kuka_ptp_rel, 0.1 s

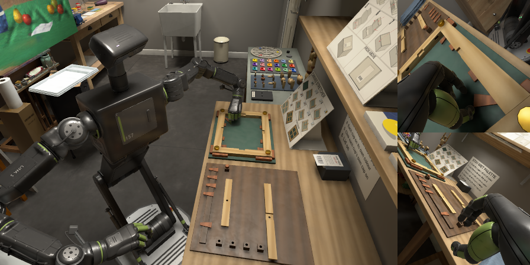R joints 41 76 -58 105 147 -52 -89, 382 -221 152, 8 50 -86, 14 85 51, 36, tips 15 22 124, 24 72 125, 6 72 125, -10 40 66, -22 39 59. L joints 102 119 -130 62 131 -84 -132, 58 631 26, 1 0 -100, -44 90 -1, 13, tips 15 -28 123, 16 -67 125, 7 -44 70, -10 -41 63, -21 -40 57. Torso joints 442. Base. Camera 840 -385 926, -57 54 -61, 70 71 -3

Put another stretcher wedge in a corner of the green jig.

R: GRIP(35.6)
L: PTP_REL {A1 0.16, A2 -0.02, A3 -0.14, A4 -0.63, A5 0.01, A6 -0.35, A7 -0.45}
L: GRIP(16.9)
L: SET_thumb({thumb_x -0.3, thumb_y 4.5, thumb_z 0.5})
L: SET_index({index_x -1.2, index_y -4.5, index_z 0.5})
L: SET_middle({middle_x 0.0, middle_y 0.0, middle_z 2.0})
L: SET_ring({ring_x 0.8, ring_y 1.5, ring_z 3.9})
L: SET_little({little_x -0.2, little_y 0.8, little_z 3.2})
